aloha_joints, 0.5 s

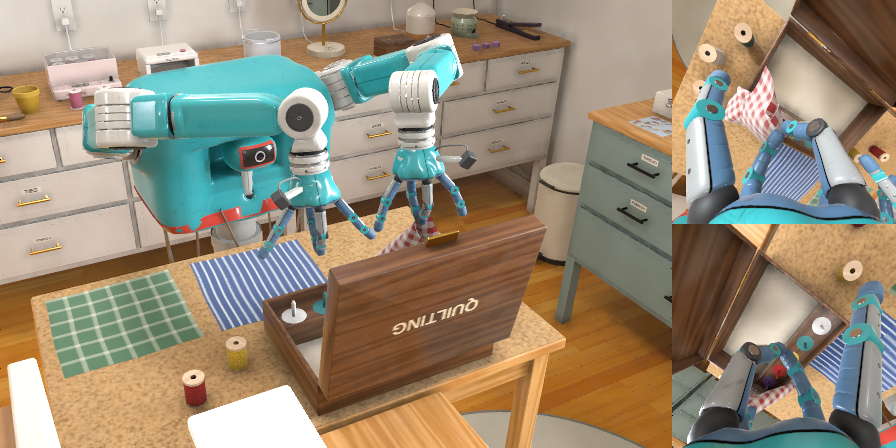R joints 115 35 -87 65 -74 87 68, 580 -92 213, 21 -1 -98, -94 26 -21, 0, tips 0 -7 122, 90 0 114, 0 4 122, -87 0 116. L joints 114 36 -86 63 -74 86 35, 590 101 213, 21 -2 -98, 94 -26 20, 0, tips 0 4 120, 75 0 122, 0 -9 120, -75 0 122. Torso joints 340. Base. Camera 1396 -550 794, -74 45 -50, 51 86 0
[1.997, 0.634, -1.505, 1.102, -1.291, 1.506, 0.606, 0.00, 0.000, 0.004, 0.120, 0.075, 0.000, 0.122, 0.000, -0.009, 0.120, -0.075, 0.000, 0.122, 2.015, 0.618, -1.514, 1.133, -1.299, 1.519, 1.183, 0.00, 0.000, -0.007, 0.122, 0.090, 0.000, 0.114, 0.000, 0.004, 0.122, -0.087, 0.000, 0.116, 0.340, 0.000, 0.000, 0.000]

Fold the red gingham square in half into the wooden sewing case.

[2.044, 0.678, -1.481, 1.191, -1.245, 1.568, 0.667, 0.00, 0.000, -0.003, 0.116, 0.075, 0.000, 0.122, 0.000, 0.001, 0.114, -0.076, 0.000, 0.122, 1.942, 0.878, -1.412, 1.520, -1.222, 1.376, 1.289, 0.44, 0.000, -0.035, 0.123, 0.097, 0.000, 0.108, 0.000, 0.036, 0.123, -0.095, 0.000, 0.109, 0.340, 0.000, 0.000, 0.000]
